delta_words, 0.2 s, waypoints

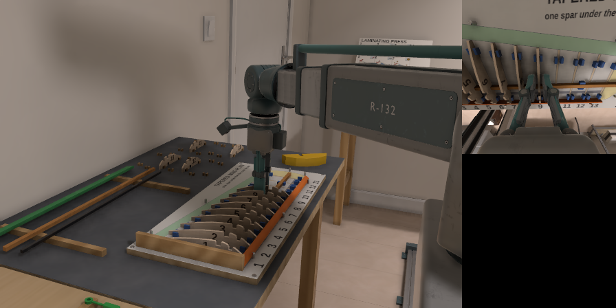R 74 361 952, 0 100 -1, 38 1 92, 13. Camera 397, 1 29 96, 100 -2 0

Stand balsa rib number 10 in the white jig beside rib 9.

R up 6 tipaway 0
